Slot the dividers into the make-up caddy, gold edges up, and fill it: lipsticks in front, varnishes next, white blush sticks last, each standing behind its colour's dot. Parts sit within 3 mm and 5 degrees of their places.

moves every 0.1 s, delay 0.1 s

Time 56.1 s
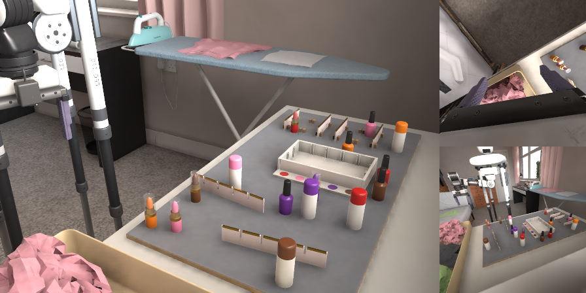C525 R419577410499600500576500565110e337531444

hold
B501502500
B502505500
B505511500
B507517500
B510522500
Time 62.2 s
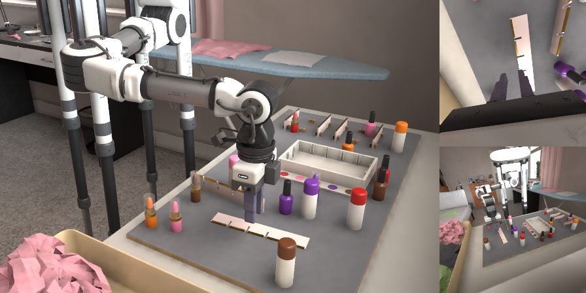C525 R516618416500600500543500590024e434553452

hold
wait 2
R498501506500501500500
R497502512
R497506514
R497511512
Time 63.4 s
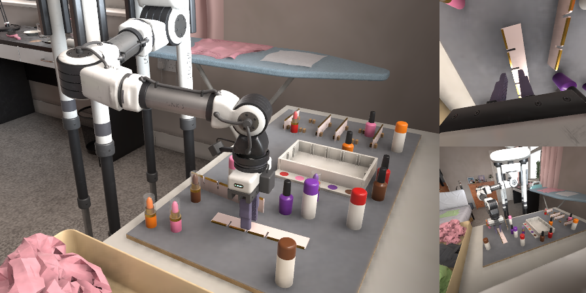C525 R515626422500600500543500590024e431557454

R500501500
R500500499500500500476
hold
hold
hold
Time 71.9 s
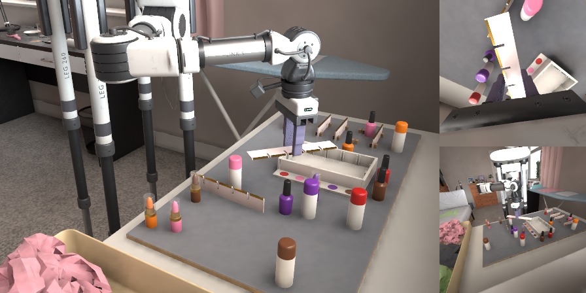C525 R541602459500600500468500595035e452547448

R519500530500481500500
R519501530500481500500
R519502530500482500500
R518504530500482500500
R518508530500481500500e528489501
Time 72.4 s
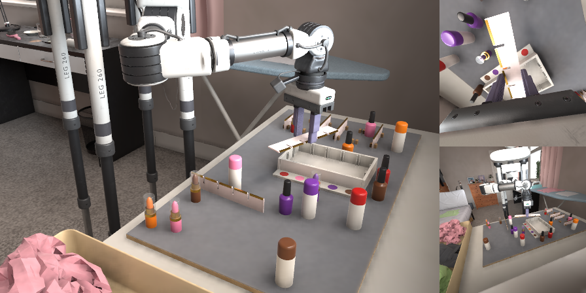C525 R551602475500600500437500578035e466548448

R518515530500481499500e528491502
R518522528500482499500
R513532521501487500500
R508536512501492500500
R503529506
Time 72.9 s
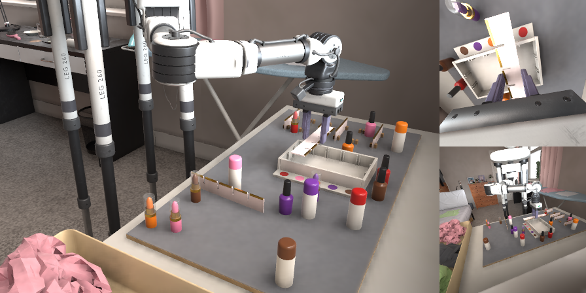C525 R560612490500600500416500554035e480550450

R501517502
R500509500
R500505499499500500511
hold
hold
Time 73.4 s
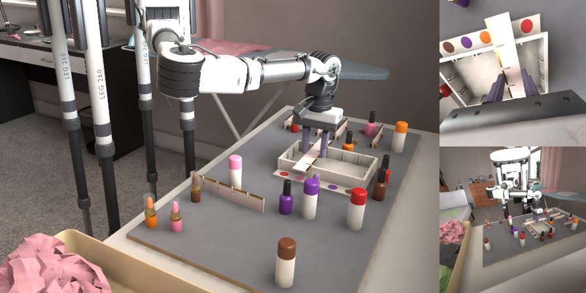C525 R561622491500600500414500551035e481555451

hold
hold
hold
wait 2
R500489500501500501500e500490499
R500476500502500502500
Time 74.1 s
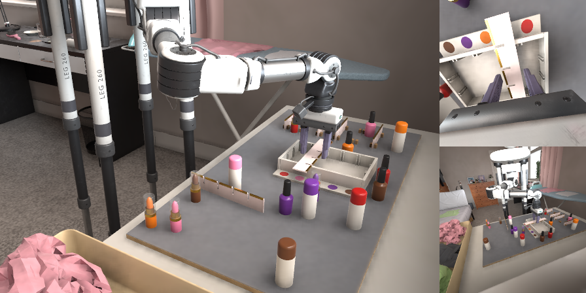C525 R561622491500600500414500551046e481555451

R501467499504500506500
R501465499507500512500
R502472499508500515500
R502482500509500516500
R502490500510500516500
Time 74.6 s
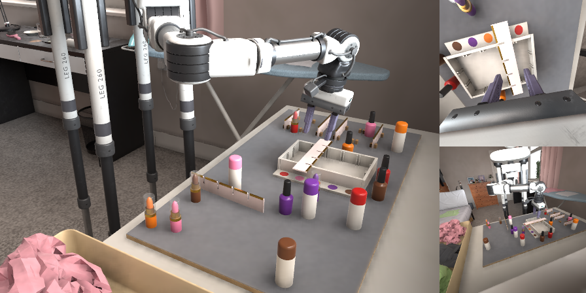C525 R561606491485598509416482551046e487548452

R501494499510500516529e524492508
R501497499510500516500
R502499499509500516500
R502503499509500516500
R502505498509500515500
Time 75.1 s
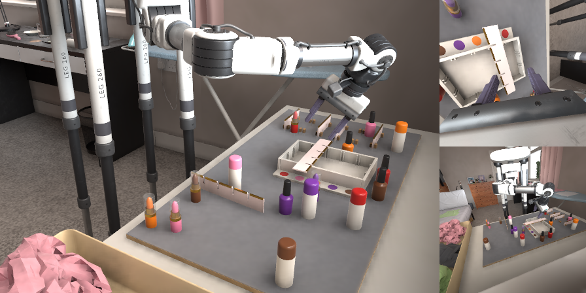C525 R562603491459588525425452545061e500548457

R502513499508500513500
R501521499506500511500
R501520499503500506500e519472510
R501514499
R500505498
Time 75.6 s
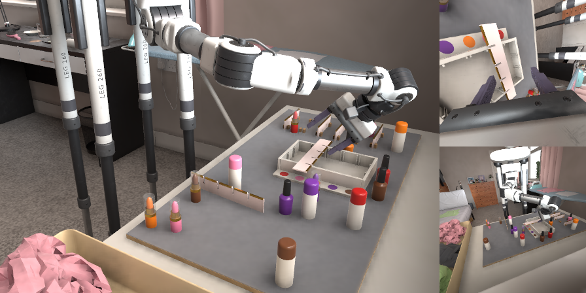C525 R563611491439570536440429536075e511550463

Re502497501
hold
hold
hold
hold
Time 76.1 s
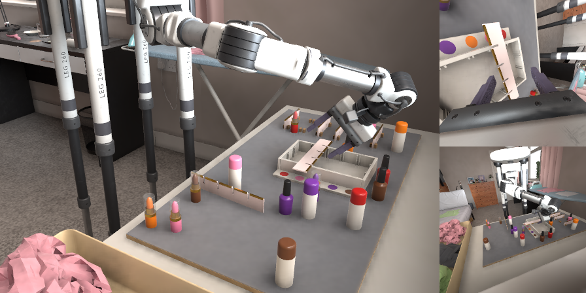C525 R563612490439571536439429537075e512546464

R498502503501500501500
R496505507501499502500e501500501
R493508508
R491510507
R490511506
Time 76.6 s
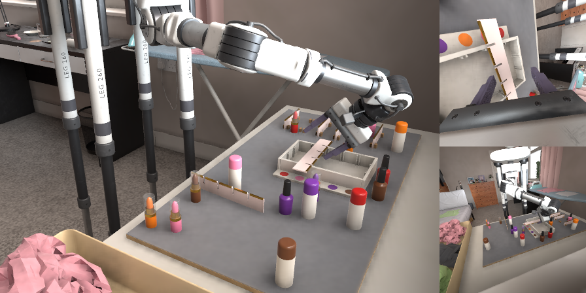C525 R561614493438569536440428535075e512546464

R491510505
R493508504
R495506503
R497504502
hold
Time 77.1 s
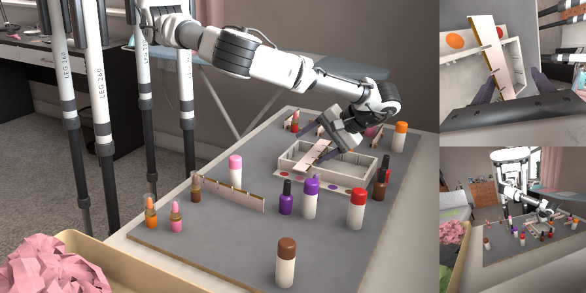C525 R557619495438570536440428535075e509548462

hold
R500500500500500500460
R500500500500500500460
R500500500500500500460
R500500500500500500460
R500500500500500500460
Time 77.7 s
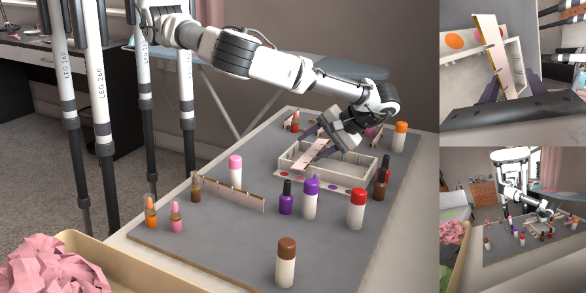C525 R557619495438570536440428535055e509549462

R500500500500500500460
hold
hold
hold
R500500500
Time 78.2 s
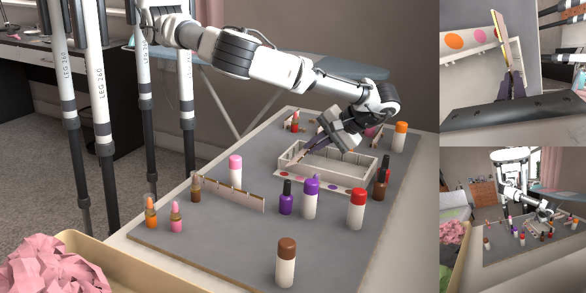C525 R557618495437569536440428535003e509549462

hold
hold
R500491499499499498500
R501479498499496497500
R501471496498490495500e499474500
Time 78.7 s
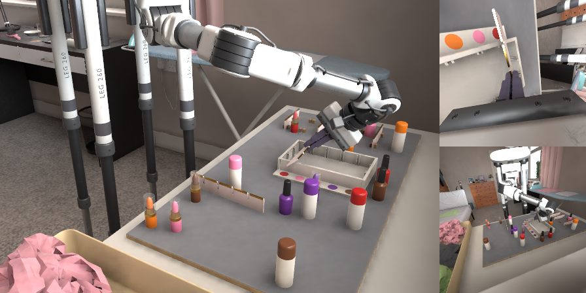C525 R557616495438570535439429535002e508548461

R501472495497485493500e501464503
R502478494497483492500e502464505
R503486493498483492500e501475504
R503491493499483492500e498482502
R503493494499483491500e494487499
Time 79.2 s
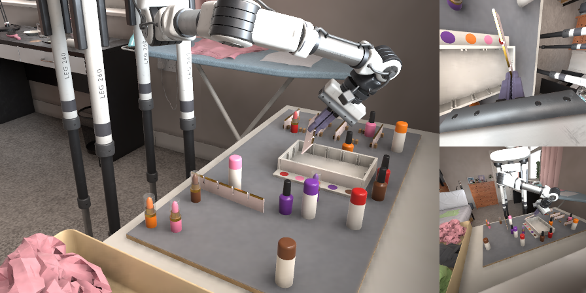C525 R558605492441579517424438520002e508533462

R503495494499482491500e493490498
R503496494500482491500e493491498
R503498495501483491500
R503499495501483491500
R504499495501483491500
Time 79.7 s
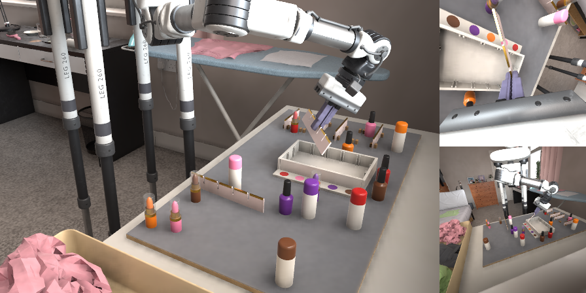C525 R560602489454589498412454491002e505527462

R504499495502483491500
R504500496503483492500e488497495
R504501496504483492500e488497495
R504501496504483492500
R504502497505483492500e484509491
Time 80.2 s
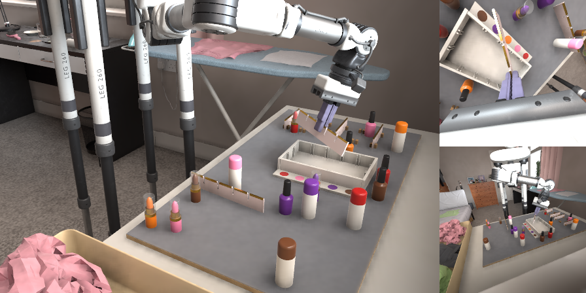C525 R562602487470595491414469460002e499526459

R504502497505483492500e485513491
R504503497505483493500
R503504497506483493500
R504505498507483493500
R503507498507483494500
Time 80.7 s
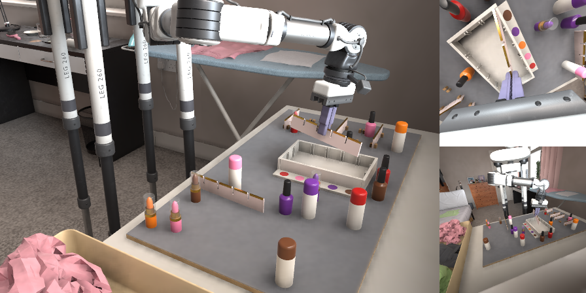C525 R564604485486599494428486432002e491531454

R503510498506483495500e489512495
R503516498506484495500e491513496
R502521498506487496500
R501520499504493498500
R500514500
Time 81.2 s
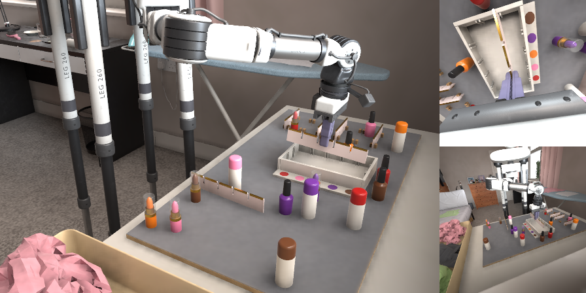C525 R565612484495600503449500414002e485539451

R500507500
R500502500
hold
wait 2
R502500499
R503501497499501500500
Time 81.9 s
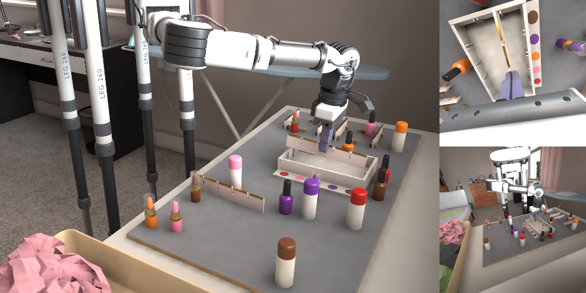C525 R565615484495600503449500414002e485541451

R502502498
R501503500
R500505500
R500506500
R501505499
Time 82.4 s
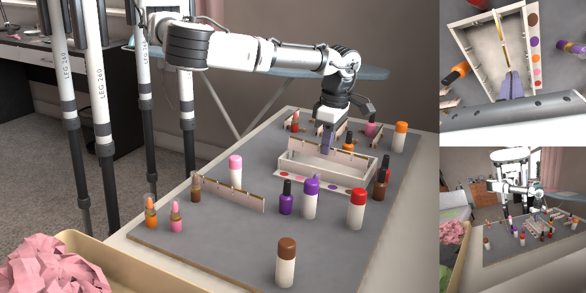C525 R566616483495600502448499414002e486542451

R502503499
R501503499499500498500
R500503500498500497500
R500505500498500497500
R499506500498500497500
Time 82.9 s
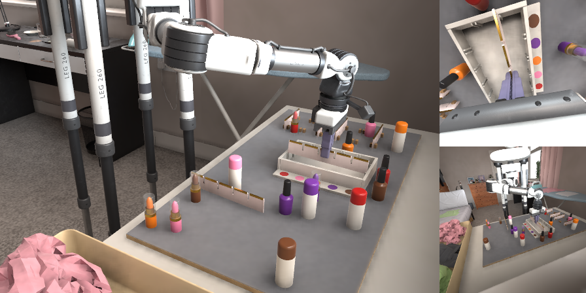C525 R567618483497600501448499414002e485543451

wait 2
R500500500
hold
R500502500
R500509500e501502500
R499516500e502506499
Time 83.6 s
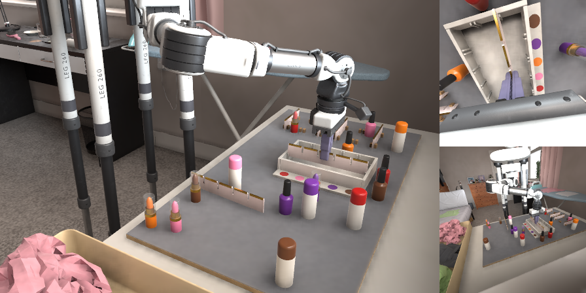C525 R566620483500600499448499414002e484544451

R499515500e501506500
R500509499500500500511e501504500
hold
hold
hold
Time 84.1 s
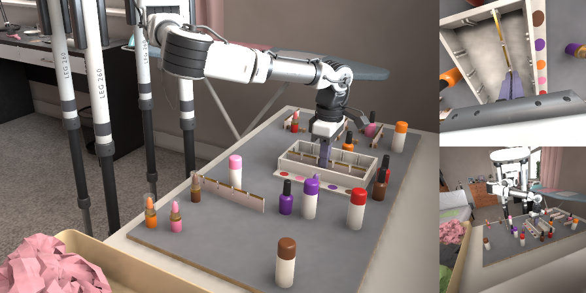C525 R566625483500600500448500414007e485546451

hold
hold
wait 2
R500488500
R499474500
R495460498
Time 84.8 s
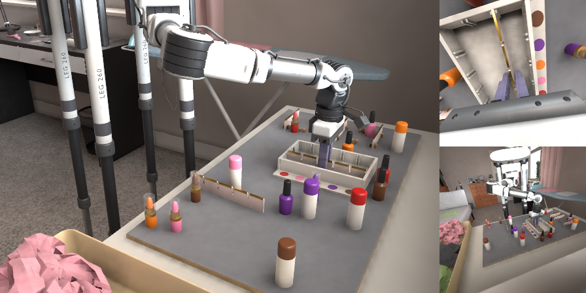C525 R566625483499600500448499414013e484545451

R489453494500500500511e483472498
R477456488500501500500
R466464482
R458475477501502500500
R454485475e448490500
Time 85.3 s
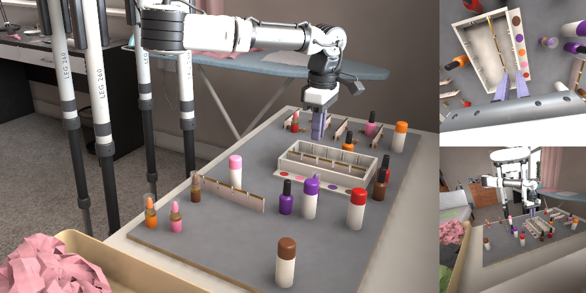C525 R557602478500600499448499415021e472534449

R452493474500502501500e447491503
R451497473500502501500e447496506
R451500473500502500500e445501509
R451501473500502500500e447503512
R452502473500502500500e450503515
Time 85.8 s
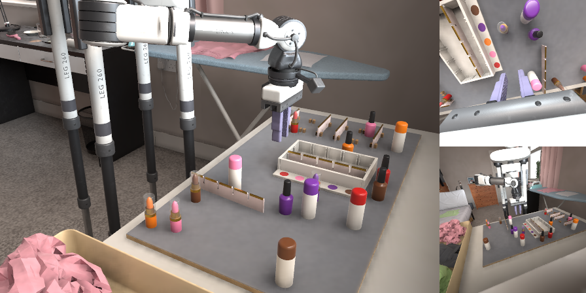C525 R532598464500600500445500417024e442531451

R453505474e454504517
R461515479500502501500e465507514
R472522485e476510510
R486521491e487509505
R495514497500500500500
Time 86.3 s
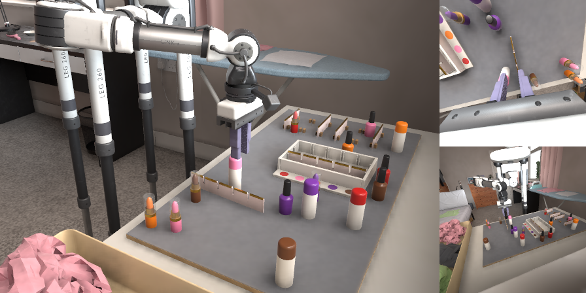C525 R510603452500600500442500419024e421534458

R500507500
hold
hold
R500500500
R500501500
R498507502
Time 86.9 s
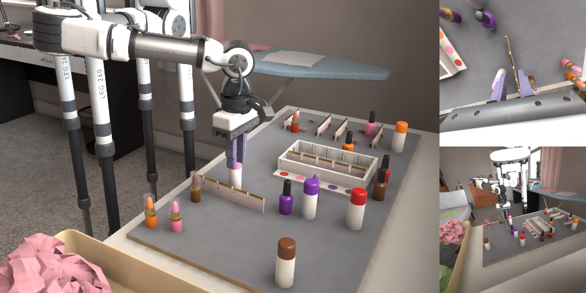C525 R509607451500600500442500419024e420536459

R496515503500501500500
R496527502
R498536500
R500535500e504515497
R501528500
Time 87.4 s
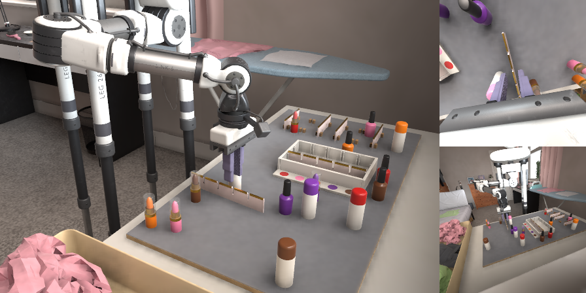C525 R507618452500600500441500419024e419542458

R500518500
R500510500
hold
R500501500
R500500500500500500476
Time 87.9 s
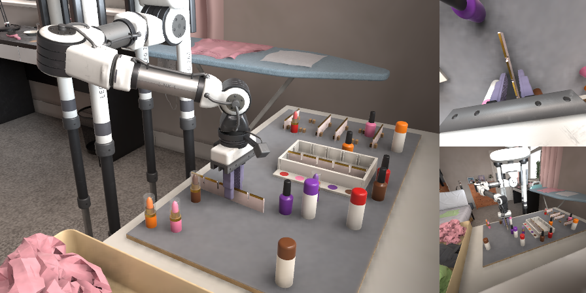C525 R508627452500600500441500419024e420546458

hold
hold
hold
hold
hold
hold
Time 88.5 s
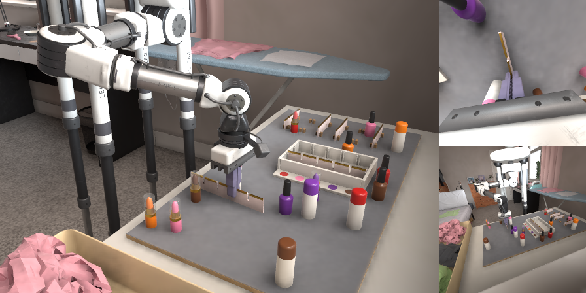C525 R508627452500600500441500419002e420546458

hold
R500488500
R500474500
R499459500
R502451502e498473503
R511450507e507472499
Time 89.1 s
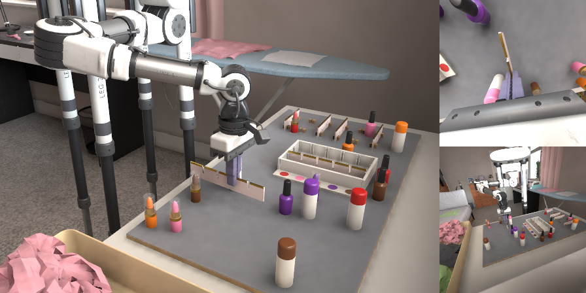C525 R507617451500600500441500419002e419542458

R523455512500499501500e519475493
R535468518501498501500e535482487
R544481523501498501500
R548492525501498501500
R549498526e555497486
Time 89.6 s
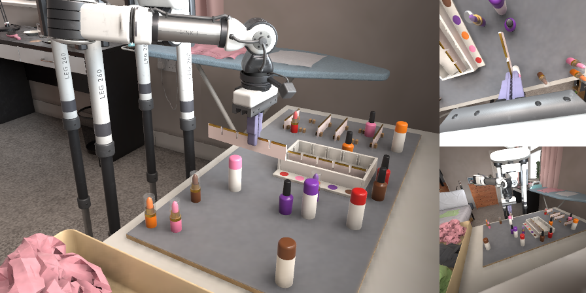C525 R521597459499600500443500418002e432530454

R549500526501499501500e556497489
R549500526500498501500e558498493
R549500526500498501500e558500497
R549500526e557502501
R549502526501498500500e555504504
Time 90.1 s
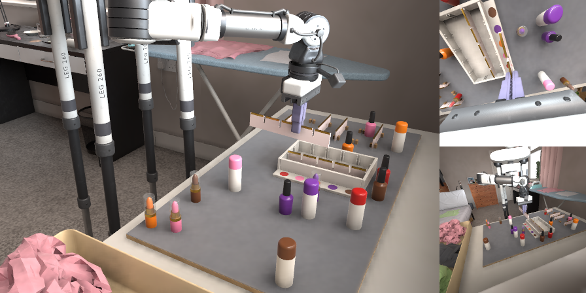C525 R547596473496600501446499416002e463529449

R548506526501498500500e556506508
R546514524500498501500e552509510
R542522521e546514511
R530531515500499500500e534518509
R517536509e519519505
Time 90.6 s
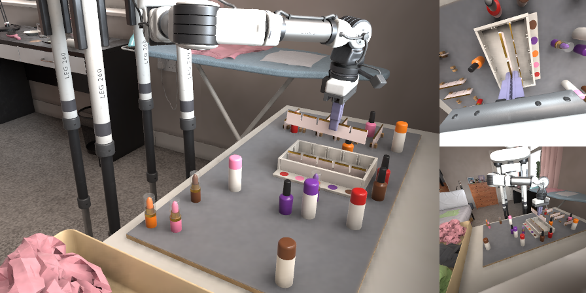C525 R572602487494600502448498414002e492534454

R507529504
R502517501
R500507499
hold
hold
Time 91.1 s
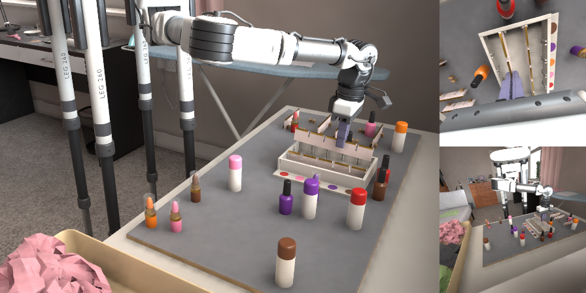C525 R577614489494600502449499414002e497540456

hold
hold
R500503500
R500506499
R500507499501500500500
R500506499
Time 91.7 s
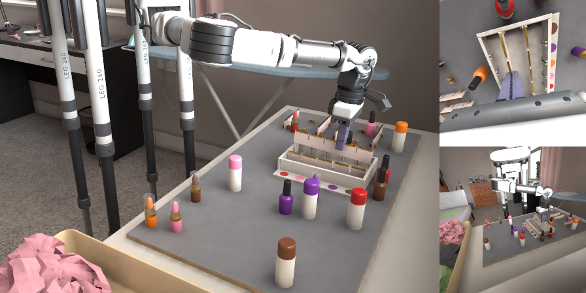C525 R577616489494600502449499414002e497541456

R501505499
R502504499500500500500
R501505500499500499500
R501506500499500498500
R500507500499500498500
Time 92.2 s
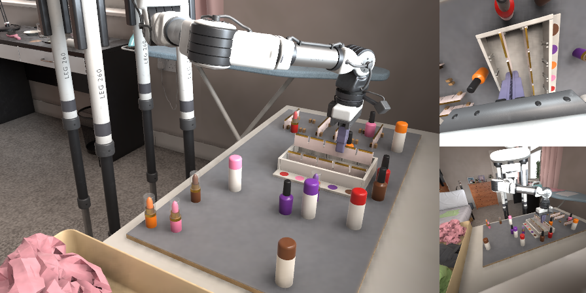C525 R577617489497600501448499414002e497542455

R500508500499500498500
R500508500
hold
hold
hold
